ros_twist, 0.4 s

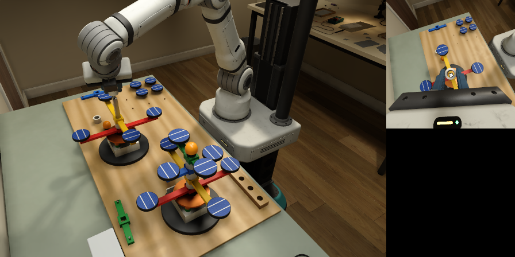R 549 71 1087, -15 -57 -81, -97 26 0, 26. Camera 708 792 1508, -39 -67 -63, -87 50 0

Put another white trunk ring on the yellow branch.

twist: {linear: {x: 0.001, y: 0.000, z: -0.052}, angular: {x: 0.00, y: 0.00, z: 0.00}}
gripper: {position: 0.000}
